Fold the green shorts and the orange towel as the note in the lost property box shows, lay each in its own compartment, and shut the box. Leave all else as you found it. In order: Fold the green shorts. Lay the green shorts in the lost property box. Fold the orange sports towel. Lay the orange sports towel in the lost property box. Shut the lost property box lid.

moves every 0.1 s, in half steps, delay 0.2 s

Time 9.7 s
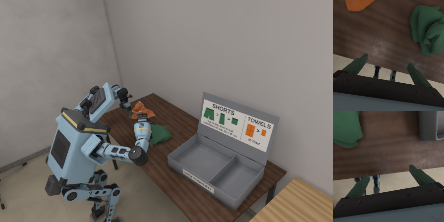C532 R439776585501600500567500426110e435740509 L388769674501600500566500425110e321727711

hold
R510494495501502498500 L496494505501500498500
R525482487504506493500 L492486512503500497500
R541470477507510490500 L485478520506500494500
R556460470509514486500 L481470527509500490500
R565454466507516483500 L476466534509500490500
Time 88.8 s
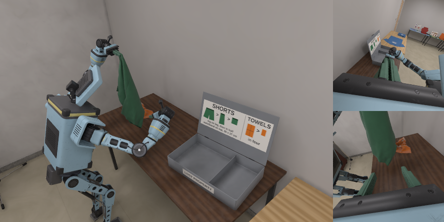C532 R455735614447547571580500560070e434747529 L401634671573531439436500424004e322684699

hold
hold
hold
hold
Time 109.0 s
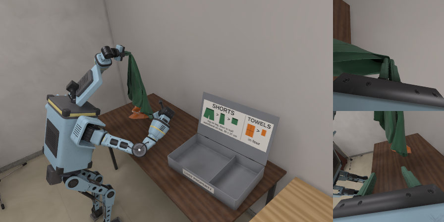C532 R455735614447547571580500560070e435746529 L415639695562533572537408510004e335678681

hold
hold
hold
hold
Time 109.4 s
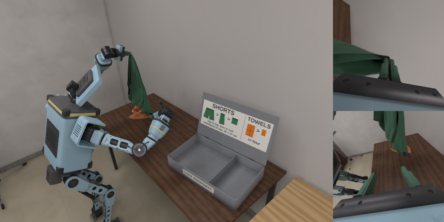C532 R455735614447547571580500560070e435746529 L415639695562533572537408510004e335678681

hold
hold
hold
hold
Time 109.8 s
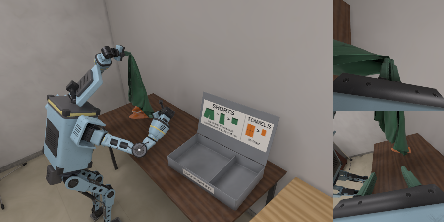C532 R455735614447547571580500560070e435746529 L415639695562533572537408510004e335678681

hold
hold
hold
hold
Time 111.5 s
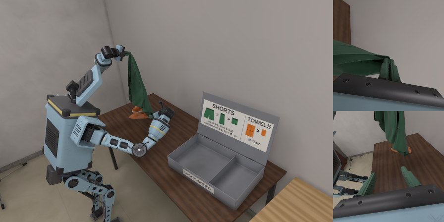C532 R455735614447547571580500560070e435746529 L415639695562533572537408510004e335678681

hold
hold
hold
hold
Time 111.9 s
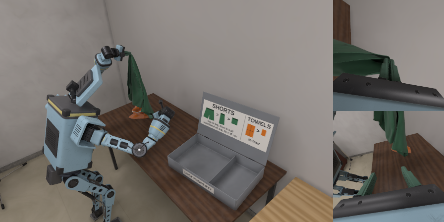C532 R455735614447547571580500560070e435746529 L415639695562533572537408510004e335678681

hold
hold
hold
hold
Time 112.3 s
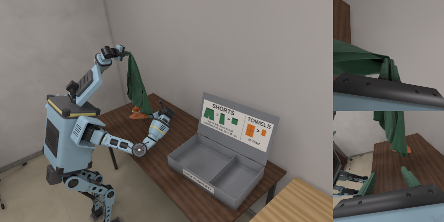C532 R455735614447547571580500560070e435746529 L415639695562533572537408510004e335678681

hold
hold
hold
hold
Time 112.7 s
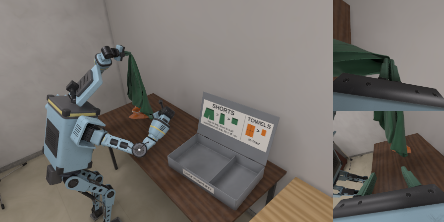C532 R455735614447547571580500560070e435746529 L415639695562533572537408510004e335678681

hold
hold
hold
hold
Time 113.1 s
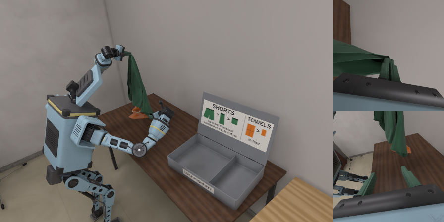C532 R455735614447547571580500560070e435746529 L415639695562533572537408510004e335678681

hold
hold
hold
hold
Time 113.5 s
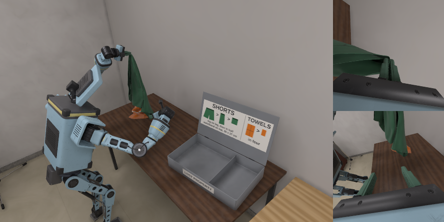C532 R455735614447547571580500560070e435746529 L415639695562533572537408510004e335678681

hold
hold
hold
hold
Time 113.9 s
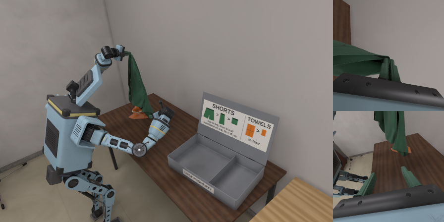C532 R455735614447547571580500560070e435746529 L415639695562533572537408510004e335678681

hold
hold
hold
hold
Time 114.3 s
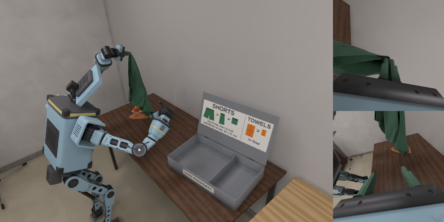C532 R455735614447547571580500560070e435746529 L415639695562533572537408510004e335678681

hold
hold
hold
hold
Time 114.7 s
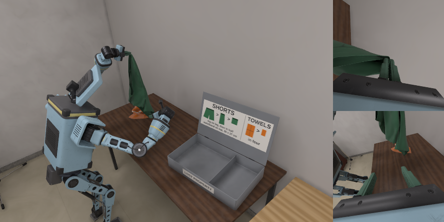C532 R455735614447547571580500560070e435746529 L415639695562533572537408510004e335678681

hold
R497500501502500501500
R486496512506504502500
R471492526511506506500
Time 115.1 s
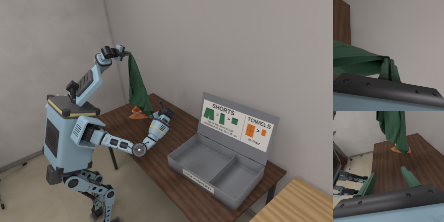C532 R455735614447546571580499560070e434747528 L415639695562533572537408510004e335678681

R456486538517510507500
R445482547522514509500
R439482552524514510500
R439482552524514510500
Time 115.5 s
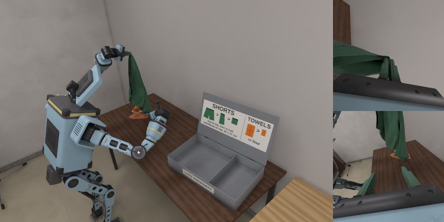C532 R446733622451535580585497553070e431753527 L415639695562533572537408510004e335678681

R442480551525514512500
R442482549525514512500
R442482549524514510500e475540511
R442480551524514510500e476536515
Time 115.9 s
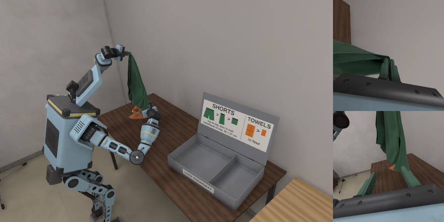C532 R434729634459516590590495543070e426763528 L415639695562533572537408510004e335678681

R442480549524514510500
R442482549524514510500
R443482547524514512500
R443480547524514512500
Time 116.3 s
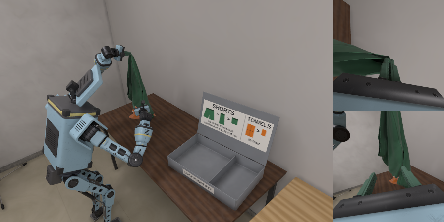C532 R421724645468497595595495531070e420771533 L415639695562533572537408510004e335678681

R443482547524514510500
R446482544524512510500
R455484534520510509500
R467488525513508506500
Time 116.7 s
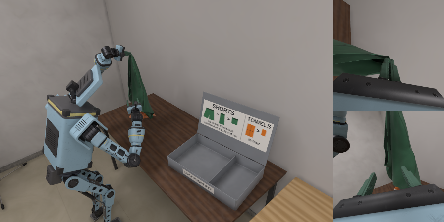C532 R409720655479477595598498521070e412780543 L415639695562533572537408510004e335678681

R483492513508504502500
hold
hold
R501502498
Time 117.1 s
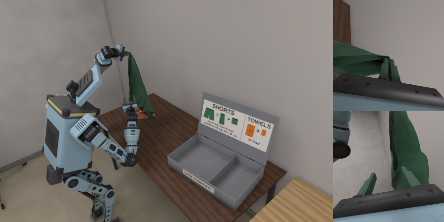C532 R405718659483470594599500517070e406785548 L415639695562533572537408510004e335678681

hold
hold
hold
hold
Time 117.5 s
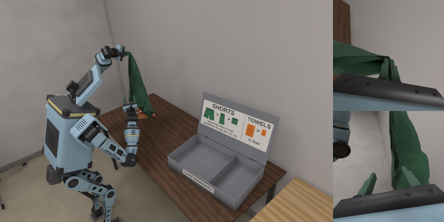C532 R405719659483471594598500517070e406785548 L415639695562532572537408510004e335678681

hold
hold
hold
hold
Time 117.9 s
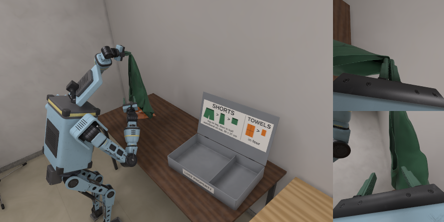C532 R405719659483471594598500517070e407785548 L415639695562533572537408510004e335678681

hold
hold
hold
hold
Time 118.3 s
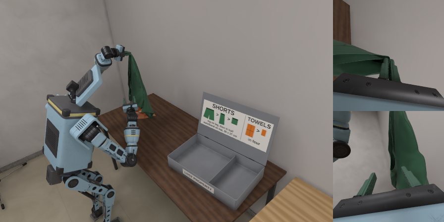C532 R405719659483471594598500517070e407785548 L415639695562533572537408510004e335678681

hold
hold
hold
hold
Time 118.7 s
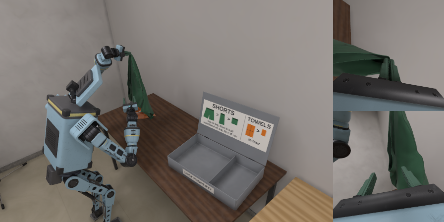C532 R405719659483471594598500517070e407785548 L415639695562533572537408510004e335678681

hold
hold
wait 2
R498498512
R496496526
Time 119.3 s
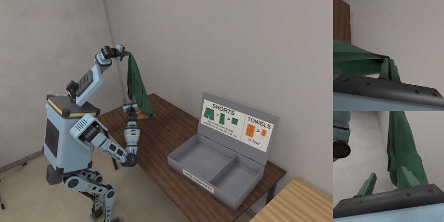C532 R405719659483471594598500517070e407785548 L415639695562533572537408510004e335678681

R492492537
R492490546
R492492550500502500500
R493490548
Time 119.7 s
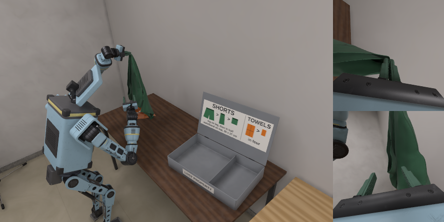C532 R404717665483471594598500518070e406784556 L415639695562533572537408510004e335678681

R491490548
R492490546
R494492538
R495496528
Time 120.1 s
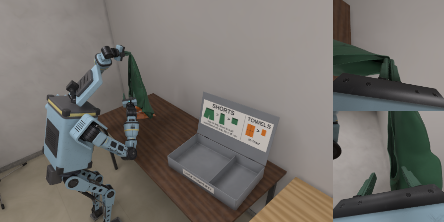C532 R402715676484471594599500517070e404782567 L415639695562533572537408510004e335678681

R498498514
hold
hold
hold
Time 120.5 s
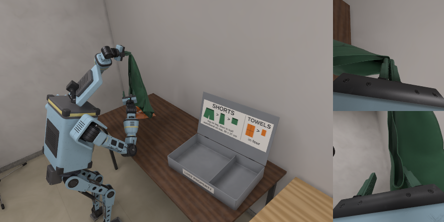C532 R401714681484471594599500517070e404781571 L415639695562533572537408510004e335678681

hold
hold
hold
hold
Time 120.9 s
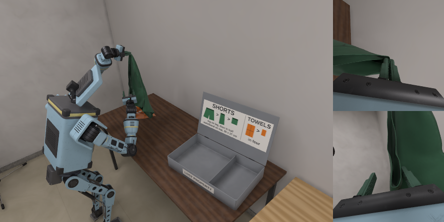C532 R401715681484471594599500517070e404781571 L415639695562533572537408510004e335678681

hold
hold
hold
hold
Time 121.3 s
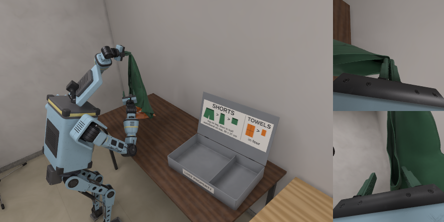C532 R401715681484471594599500517070e404781571 L415639695562533572537408510004e335678681

hold
hold
hold
hold
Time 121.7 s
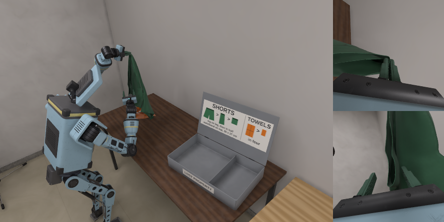C532 R401715681484471594599500517070e404781571 L415639695562533572537408510004e335678681

hold
hold
hold
hold
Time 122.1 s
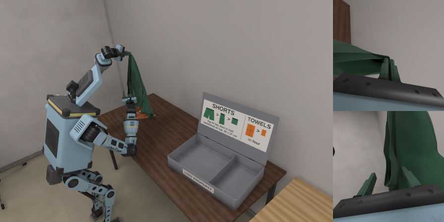C532 R401715681484471594599500517070e404781571 L415639695562533572537408510004e335678681

hold
R500500500500500500460
R500500500500500500460
R500500500500500500460
R500500500500500500460
R500498500500500500464
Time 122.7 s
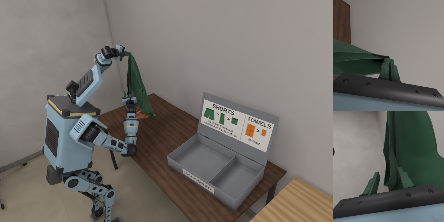C532 R401715681484471594599500517036e404781571 L415639695562533572537408510004e335678681

hold
hold
hold
hold
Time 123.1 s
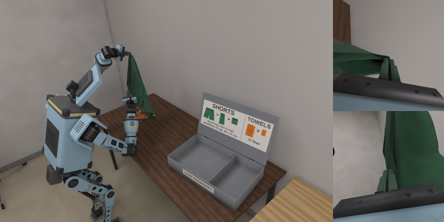C532 R401714681484471594599500517003e404781571 L415639695562533572537408510004e335678681

hold
hold
hold
hold
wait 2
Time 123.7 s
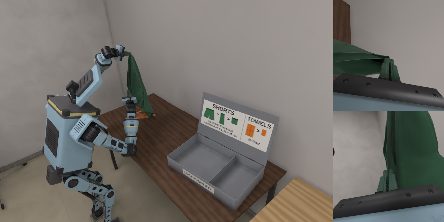C532 R401714681484471594599500517003e404781571 L415639695562533572537408510004e335678681

hold
hold
hold
hold
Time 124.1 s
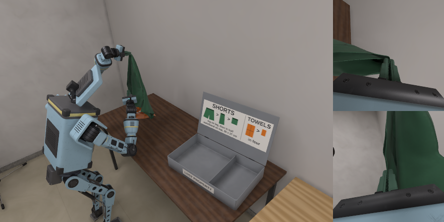C532 R401714681484471594599500517003e404781571 L415639695562533572537408510004e335678681

hold
hold
hold
hold
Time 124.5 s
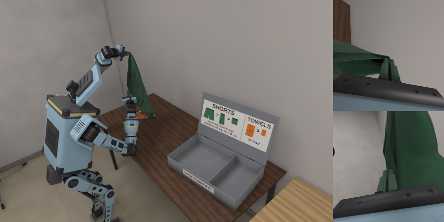C532 R401714681484471594599500517003e404781571 L415639695562533572537408510004e335678681

hold
R503498497499500497500 L500500500505504504500
R508496494497502497500 L500500500510510507500e489496513
R513494492496502494500 L500500500513514511500
R515492492494502492500 L499502502517516514500
R518490491492502491500 L502504501520518515500
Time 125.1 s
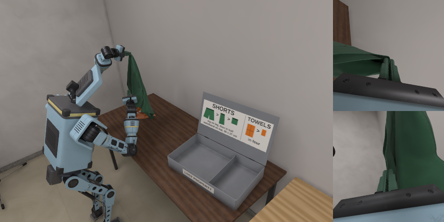C532 R402714680484473595599498516003e406780570 L415639695564531570541409503004e333678683

R518492489492504491500 L502504501520518515500
R518490489494504492500 L500504500520518515500
R518488489494502492500e518486497 L500504500520518515500
R520488490495502490500 L500504500520518515500
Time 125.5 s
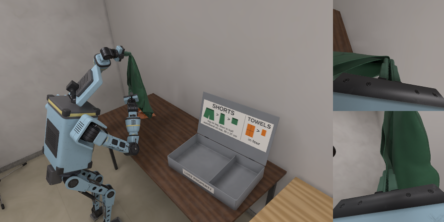C532 R406712678485479596599493514003e411777569 L415640695570529566550415484004e330680688

R520488490495502490500 L502504501520518515500
R520490490492502491500 L502504501520518515500
R520488490492504491500 L500504500520518515500
R520488490494504492500 L500506500518518514500
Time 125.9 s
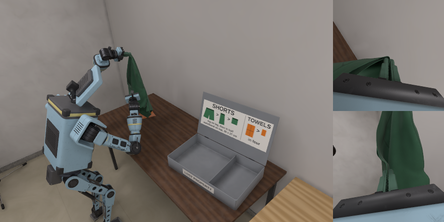C532 R410709676485484597598486513003e416773568 L416642695575527560556425464004e328682692

R520486490494502492500 L502506501518518514500
R523486488492502491500 L502506501520518515500
R523486486492504491500 L502506501520520515500
R521486488494504492500 L502506501520518515500
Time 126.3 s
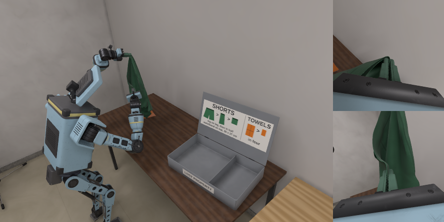C532 R415707674486490598597481512003e421768566 L416643695580527554558439446004e325683695

R521484488495502490500 L500506500520518515500
R523484488495502490500 L501508498520518515500e484496512
R525486487494502492500 L500508500520518515500e484496512
R523486488492502491500 L500506500520518515500
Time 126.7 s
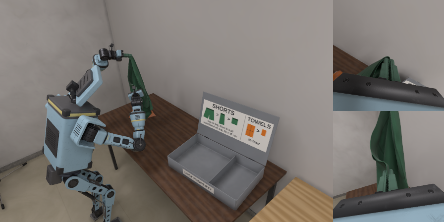C532 R420703671487496599596475511003e425762564 L416645695584529547555455430004e323683698

R523484486492504491500 L503508499520518515500
R523484486494504492500 L502510501518518516500
R525484487494502492500 L502508501518518516500
R525482487495502490500 L500506500520518515500
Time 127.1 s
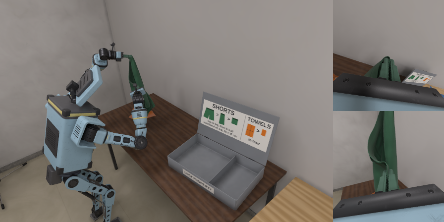C532 R425700668489502599595470511003e429757562 L417647695586532540549473417004e321684699

R525482487495504490500 L500508500520518515500
R525482487492504491500 L502510501520518515500
R525482487492502491500 L503510499521518513500
R526484485494500487500 L503508499522520509500
